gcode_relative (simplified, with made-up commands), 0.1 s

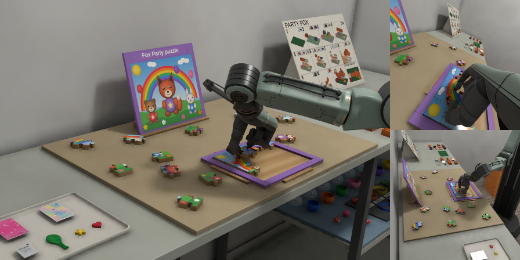R 656 -85 44, 21 -13 -97, -49 -87 1, 21, tips 22 28 129, 23 82 131, 8 54 76, -13 52 67. Base. Camera 475 1242 585, 21 -91 -35, -97 -25 6

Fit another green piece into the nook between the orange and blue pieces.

G91 G1 X-0.3 Y-0.1 Z-0.6 A0.0 B0.0 C0.0 S5.9
